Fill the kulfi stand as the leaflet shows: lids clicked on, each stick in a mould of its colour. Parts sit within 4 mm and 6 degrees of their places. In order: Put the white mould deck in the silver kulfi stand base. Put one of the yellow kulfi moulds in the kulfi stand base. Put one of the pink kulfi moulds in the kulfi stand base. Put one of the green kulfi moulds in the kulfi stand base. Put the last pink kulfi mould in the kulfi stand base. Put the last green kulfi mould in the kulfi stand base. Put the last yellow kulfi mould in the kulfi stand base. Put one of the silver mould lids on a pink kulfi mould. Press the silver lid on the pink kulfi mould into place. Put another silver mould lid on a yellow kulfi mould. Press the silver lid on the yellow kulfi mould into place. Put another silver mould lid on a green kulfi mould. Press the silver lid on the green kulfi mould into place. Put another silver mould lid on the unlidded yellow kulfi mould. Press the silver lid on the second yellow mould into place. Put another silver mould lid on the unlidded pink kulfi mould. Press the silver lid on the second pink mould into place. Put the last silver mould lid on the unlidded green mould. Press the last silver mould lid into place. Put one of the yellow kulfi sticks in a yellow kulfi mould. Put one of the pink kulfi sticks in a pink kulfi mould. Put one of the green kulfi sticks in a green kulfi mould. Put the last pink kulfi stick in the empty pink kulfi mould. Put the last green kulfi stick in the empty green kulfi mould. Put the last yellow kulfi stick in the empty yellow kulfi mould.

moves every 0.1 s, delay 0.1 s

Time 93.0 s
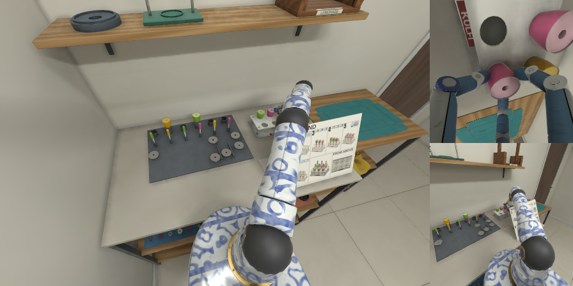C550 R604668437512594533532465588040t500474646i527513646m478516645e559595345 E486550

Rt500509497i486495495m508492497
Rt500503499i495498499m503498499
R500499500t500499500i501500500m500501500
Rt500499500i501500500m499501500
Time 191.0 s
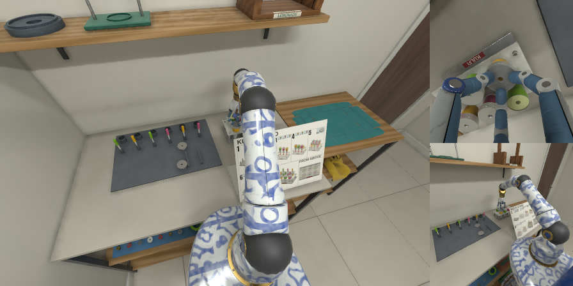C550 R530661420500600500431500573022t500481647i517510647m484509647e528575342 E486550

R500515499t500505500i495497500m506497500
R500518499t500505500i495497500
R500521500t500506499i494497499m506497499
R499523500t500507499i494497499m507497499
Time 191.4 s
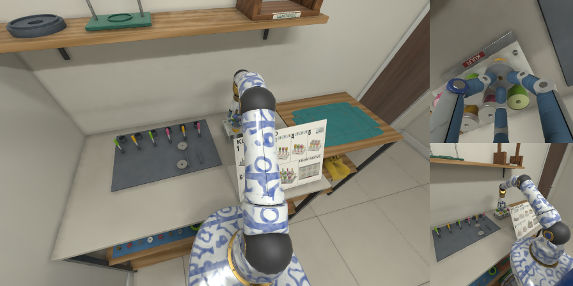C550 R530662421500600502431499573019t500483647i516509647m485508648e528575343 E486550

R499522500
R499517500t500507499
R498509501t500506500i495496500m505496500
R498501502m504496500
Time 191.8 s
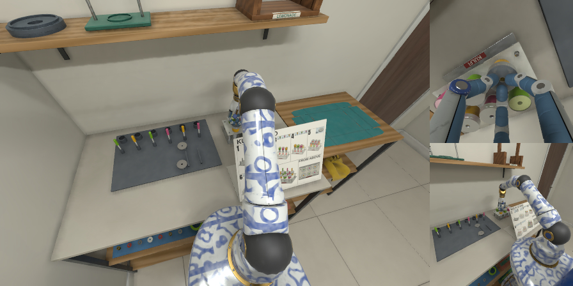C550 R530662420501600500431500573009t500487647i511507647m491507647e528575343 E486550

R498495501t500506500i496497500m505496500
R499494500t500506499i495497499m505498499
Rt500505499i495497499
Rt500509495i489494494m512493493
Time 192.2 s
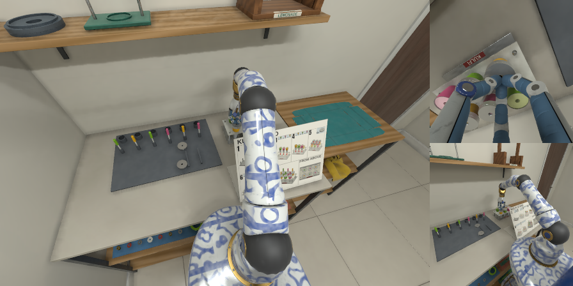C550 R530660420500600500431500573000t500492647i508504647m494504648e528574342 E486550

Rt500524484i472484477m530483475
R499498500500499500500t500529479i467481468m535479466
R496489499500497500500t500514489i480488482m521487481
R489480497500494500500t500484499i509505498m491505497
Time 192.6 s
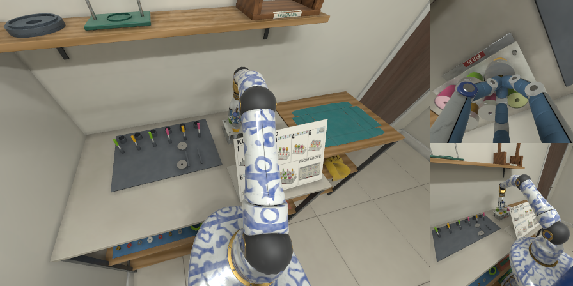C550 R529659420500600500430500572000t500495646i505503646m495503647e528574342 E486550

R475481493500490500500t500467501i531518501m468518500
R461486489500486500500t500463501i533520502m466520501
R452491488500483500500t500473501m473516502
R450493487499482500500t500489500i512507500m488507500
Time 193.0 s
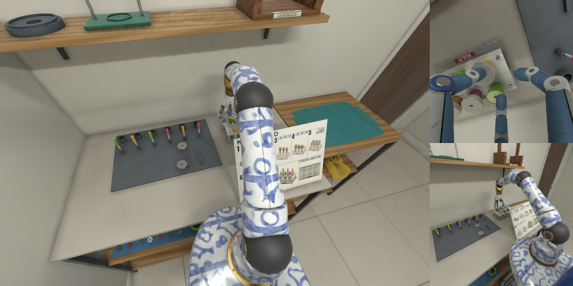C550 R517652416500600500419500559058t500461647i532518647m468518647e524569338 E486550

R450494486499482501500t500497500
R450494486500482501500
R450494487500483500500
R449495487500483500500
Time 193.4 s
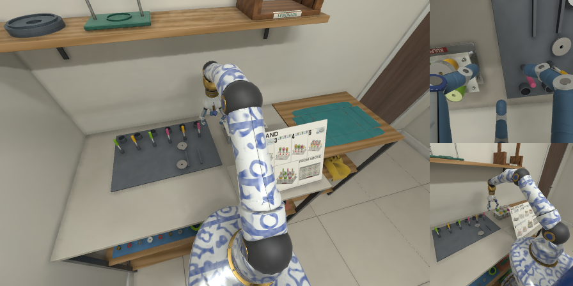C550 R495649411500600500406500535073t500455647i539522647m462522647e516566335 E486550

R450500487500482500500
R451504487500482501500
R452511487500483501500
R455520488500483500500
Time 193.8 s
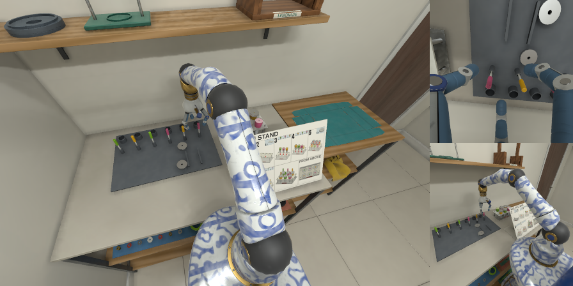C550 R473650405500600500400500510073t500455647i539522647m462522647e507567333 E486550

R463530490500486500500
R470537492500490501500
R479541494
R487540496500499500500
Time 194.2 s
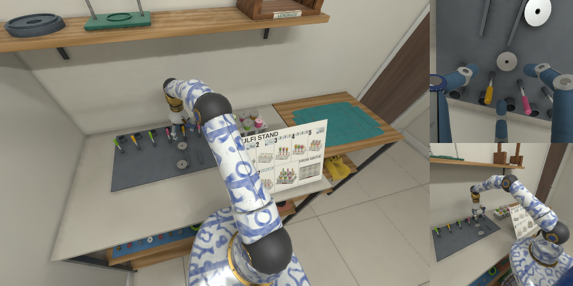C550 R458663401500600500400500491073t500455647i539522647m462522647e499575335 E486550

R494533498
R498524500
R500512500
hold
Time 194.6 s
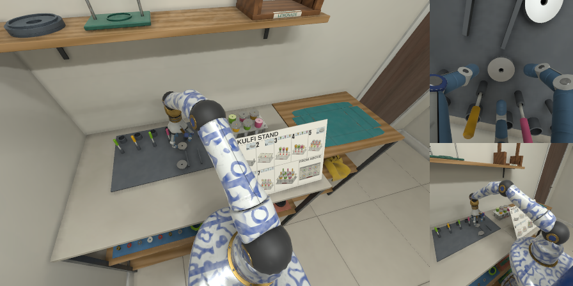C550 R456676401500600500400500491073t500455647i539522647m462522647e496582338 E486550

hold
hold
R501511500t500503500i497499500m503499500
R500522500t500505500i496498500m504497500
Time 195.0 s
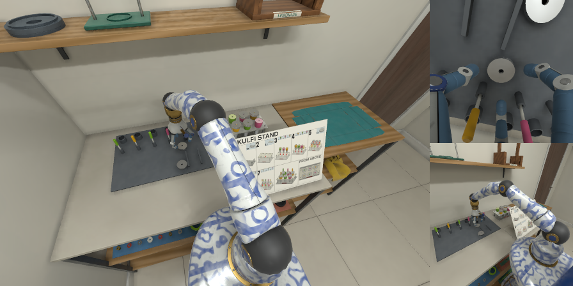C550 R455677401500600500400500491073t500455647i539522647m462522647e496582338 E486550

R500523500t500505500i496497500m504497500
R500517500t500505500i496497500m504497500
R500511500t500505500i496497500m505498500
R500506500t500505500i495498500m505498500
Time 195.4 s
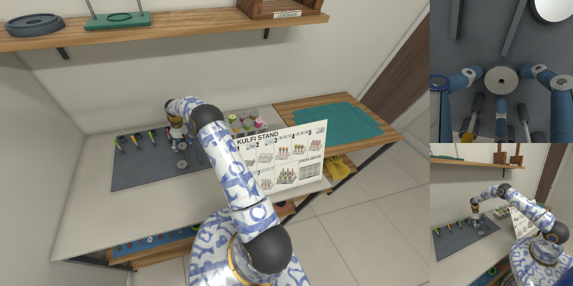C550 R456686401500600500400500491062t500461647i534519647m466519647e495587339 E486550

Rt500505500i495498500m505497500
Rt500505500i495498500m505497500
Rt500505500i495497500m505497500
Rt500502500i499499500m505497500
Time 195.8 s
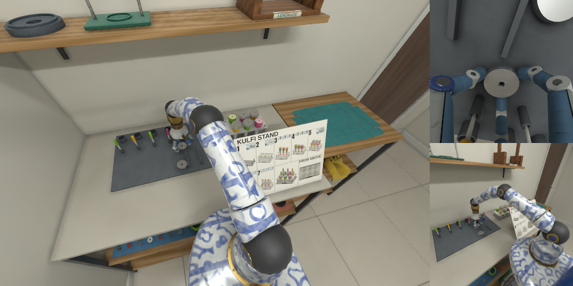C550 R456687401500600500400500491050t500467647i529517647m472516647e495587340 E486550

Rt500502499i497498499m503498499
Rt500506498i492495497m507496497
R500498500t500509497i488493496m511494496
R500486499501499501500t500510497i488493496m511494496
R502472499
R508459500501498501500
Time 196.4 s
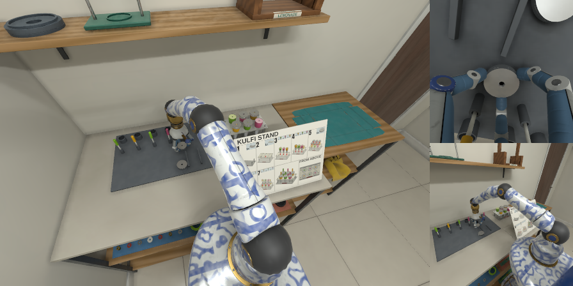C550 R456685400499600500400499490048t500468646i528517647m473515647e495585339 E486550

R514453501500496501500
R525453501500496501500
R536459501501496501500
R545468501501496502500
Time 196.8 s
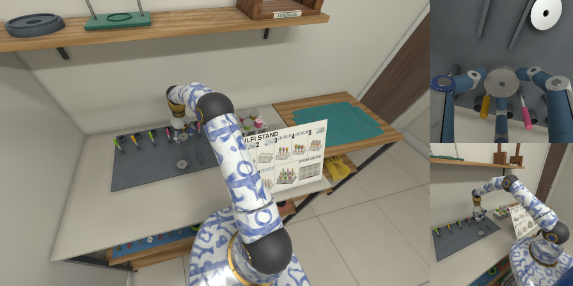C550 R462666401498600502401498486048t500468646i528517647m473515647e502573335 E486550

R550477501501496502500
R554484502501496501500
R556490502501495501500e527483491
R556493504501495501500e527488494
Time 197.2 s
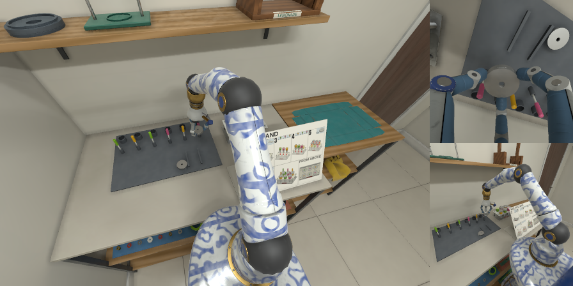C550 R483655401495600504402496480048t500468646i528517647m473516647e516561330 E486550

R555493507501496501500e528492496
R556492510501496501500
R555493512501496501500
R554493515501496501500
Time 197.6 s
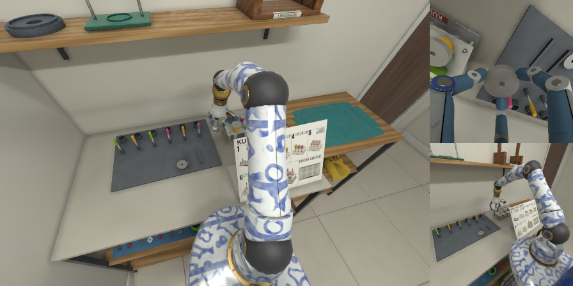C550 R507652404492600506404494473048t500468646i528517647m473516647e528557328 E486550

R553493517501496501500
R552493520501496501500
R551493523502496501500
R550494524502496501500
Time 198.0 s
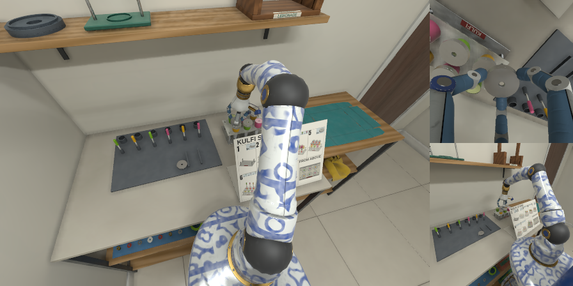C550 R530649411490599506406493467048t500468646i528517647m473515647e539560331 E486550

R549494525502496501500
R547494524502496501500
R543494523502497501500
R534495518
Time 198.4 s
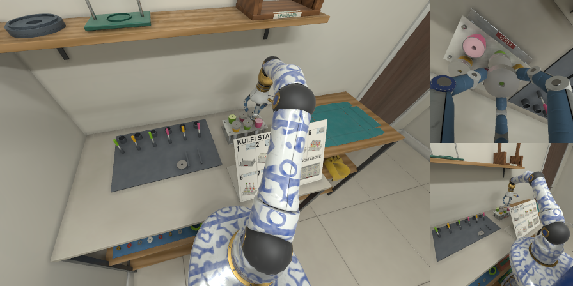C550 R551646422488599508408492461048t500468646i528517647m473515647e549571337 E486550

R524497513501499500500
R512498507
hold
hold
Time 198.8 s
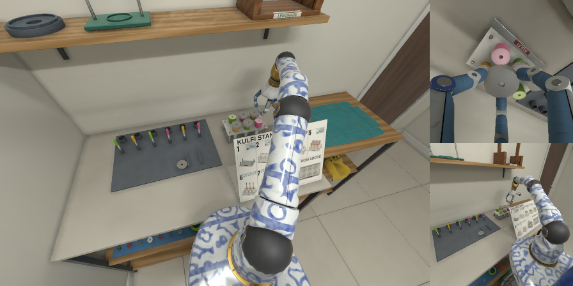C550 R562645427487599509409491459048t500468646i528517647m473515647e553582342 E486550

hold
R501509498500500499500
R503518497499500498500
R503526497
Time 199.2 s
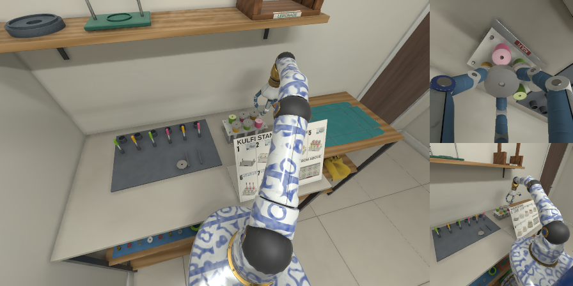C550 R563646427487599509409492459048t500468646i528517647m473515647e554582342 E486550

R501530499
R500526500
R500520500
R500514499
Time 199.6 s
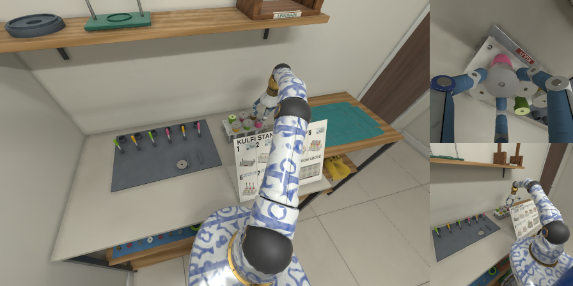C550 R563657427489599508409493459048t500468646i528517647m473515647e554584343 E486550

R500509500
R497505502500500499500
R495502503499500498500
R495501503497500495500i489492496
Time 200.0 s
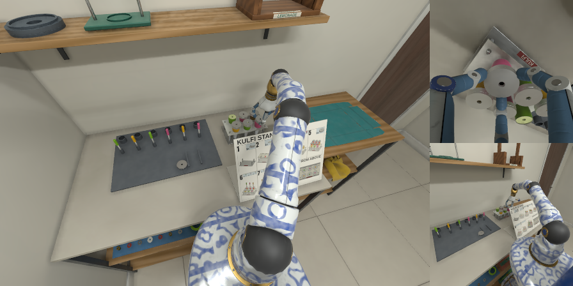C550 R563662427489599508409493459048t500468646i528517647m473515647e554585344 E486550

R497502503495500493500
R498503502495500493500
R498503501495500493500
R499502500
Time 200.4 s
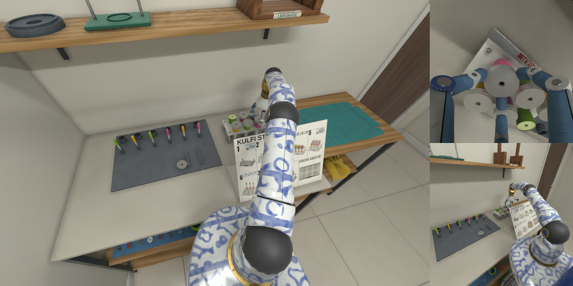C550 R562663428497600502409499459047t500468646i529516647m474516646e549591347 E486550

R500503499
R501501499
hold
R500500500
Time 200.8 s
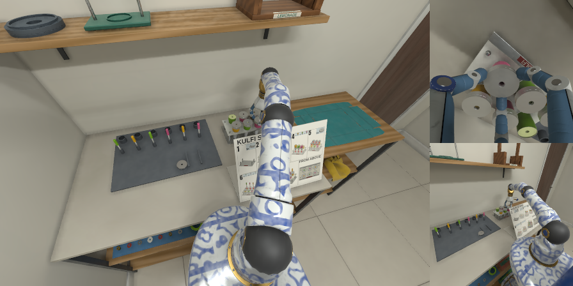C550 R562664428501600499409501460047t500468646i529516647m474516646e548593348 E486550

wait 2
R500500500t500507498i491495497m508495497
Rt500502499i497498499m503498499
Rt500499500i501500500m499500500
R500499500t500499500i501500500m499501500
R500497500t500498500i501501500m498501500
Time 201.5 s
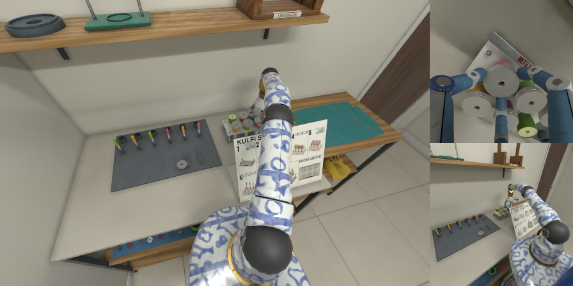C550 R562664428501600499409501459050t500467646i530517647m473516647e548593348 E486550

R500495499t500498500i502501500m498501500
R500490499t500497500i503502500m497502500
R500486499501500501500i502501500m497502500
R500490499
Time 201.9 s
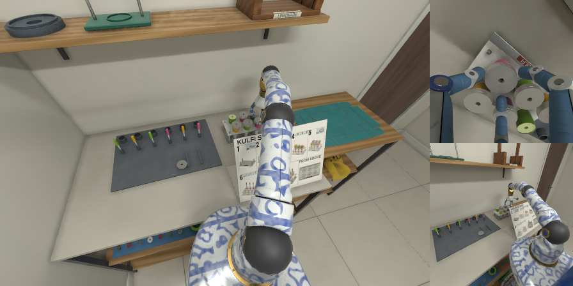C550 R562661427501600500409501459056t500464647i532518647m470517647e548592348 E486550

hold
R500499500
hold
Rt500503500i497499500m502498500
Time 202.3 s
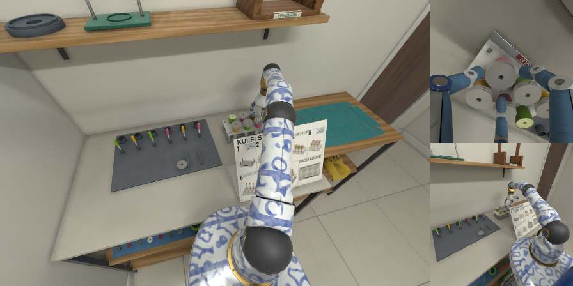C550 R562659427500600500409501459058t500463647i532519647m468518647e548590347 E486550

R500499500t500505500i495497500m504497500
Rt500505500m504497500
Rt500505500i495497500m505498500
R500500500t500505500i495497500m505498500
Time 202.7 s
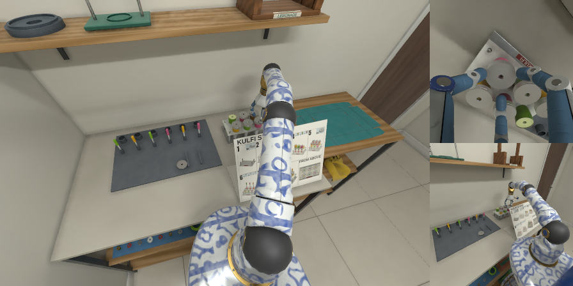C550 R562659427500600500409501459048t500468647i528516647m472516647e548590347 E486550

R500501500t500505500i495497500m505498500
R500502500t500505500i495497500m504497500
Rt500505500i495497500m504497500
R500501500t500505500i495497500m504497500
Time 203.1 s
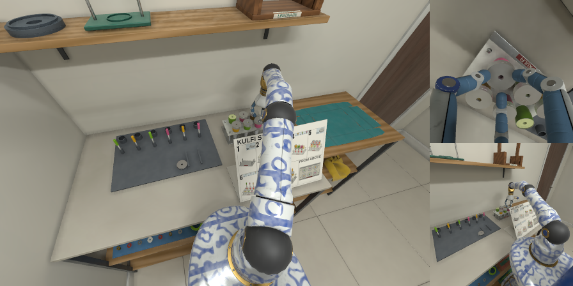C550 R562660427500600500409500459036t500474647i523513647m477513647e548591347 E486550

R500502500t500505500i495497500m505497500
R500504500t500505500i495497500m505498500
R500506500t500505500i495497500m505497500
R500508500t500505500i495497500m505497500
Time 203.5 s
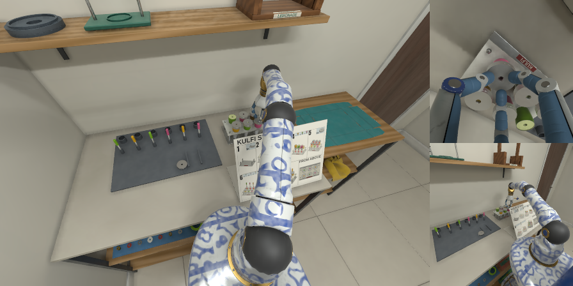C550 R562661427500600500409500459024t500481647i517510647m482510647e548591347 E486550

R500509500t500505500i495497500m505497500
R500514500t500505500i495498500m505498500
R500518501t500505500i494498499m506498499
R501520501t500505500m506498500
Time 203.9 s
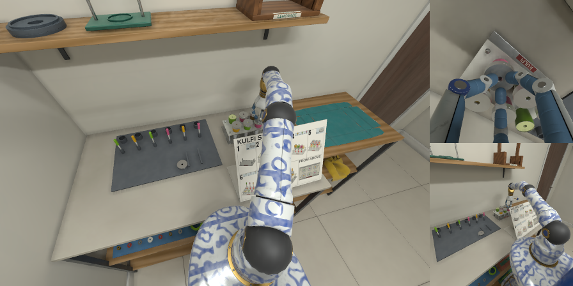C550 R562662428500600501409501459015t500487647i515507647m484507647e548591348 E486550

R501521501t500505500i494499500
R501521501498500500500t500505500
R501515500t500505500i495498500
R500509500t500505500i495498500
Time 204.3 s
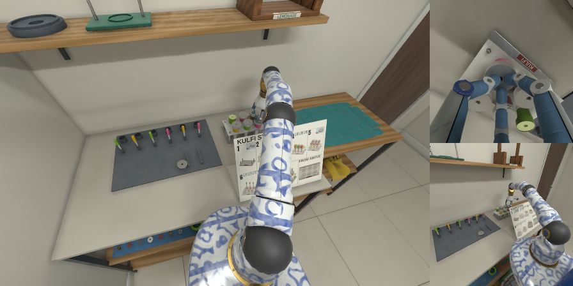C550 R562662429500600502409501460011t500490647i512506647m485509647e548591349 E486550

R500501500t500506499i494497499m506496499
R501495500499500500500m507496499
R501494500i494497499m507497499
R500495499m505497499
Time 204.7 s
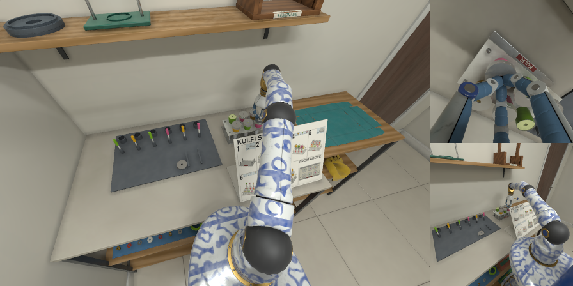C550 R562660427500600500409500460001t500495647i509505647m490505647e548591347 E486550

Ri497498499
Rt500516490i479488485m520489486
R500498500t500522485i472484477m527485478
R497487498500502500500t500509493i485491487m514492488
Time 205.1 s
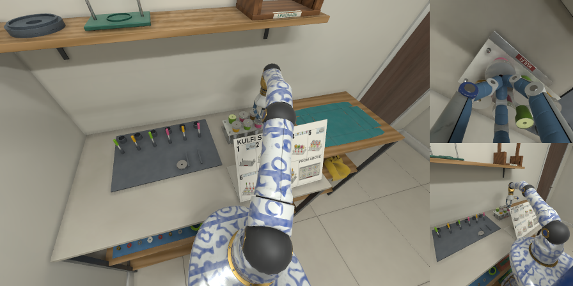C550 R562660427500600500409500460000t500495646i506504647m494504646e548591347 E486550

R492478496500505500500t500481500i511506498m488506499
R477481487500508500500t500467501i530517500m470517501
R463491479500511500500t500463501i531519501m469518502
R455500473500513500500
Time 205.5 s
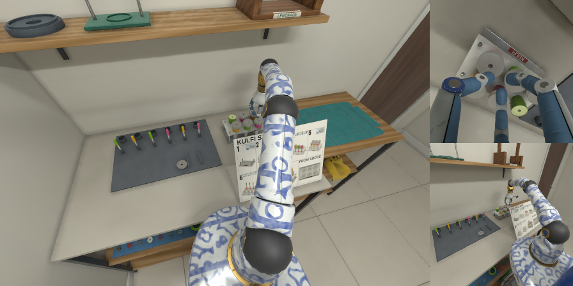C550 R555653424500600500405500468035t500473647i521512646m479513646e546583344 E486550

R453507472500514500500i511506500
R454510473499514500500t500497500
R454510473499514500500t500500501i501500500m499500500
R454510473499513500500t500501500
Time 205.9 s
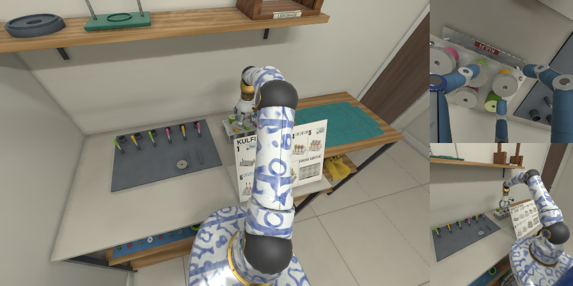C550 R535656412500600500401500488071t500456646i538522647m463522647e537567336 E486550

R453510473499513501500t500501500
R454510473500514501500
R454511473500514500500
R453510473499513500500
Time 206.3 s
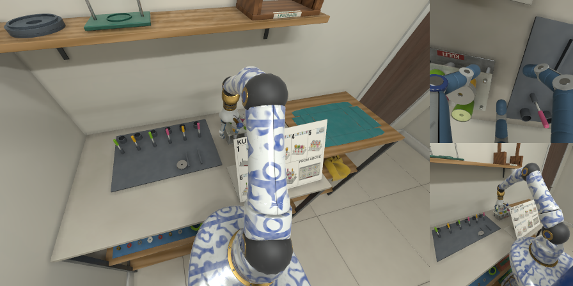C550 R514660401500600501400500509070t500457647i537522646m463522647e527560331 E486550

R453510474499513500500
R454510474500514500500
R454510473500514500500e472497489
R454510473500513500500e472498489
